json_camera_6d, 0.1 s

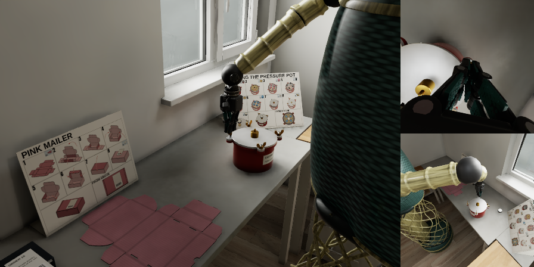R 128 -24 1493, 0 90 44, -78 -27 56, 3. Base. Camera 810, 0 -90 -44
{"arm": {"position": [0.128, -0.024, 1.493], "rotation": [-0.623, 0.347, -0.702, -0.783, -0.271, 0.561], "gripper": 0.003}, "base": [0.000, 0.000, 0.000]}

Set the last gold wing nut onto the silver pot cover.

{"arm": {"position": [0.129, -0.017, 1.496], "rotation": [-0.623, 0.346, -0.701, -0.782, -0.271, 0.561], "gripper": 0.000}, "base": [0.000, 0.000, 0.000]}
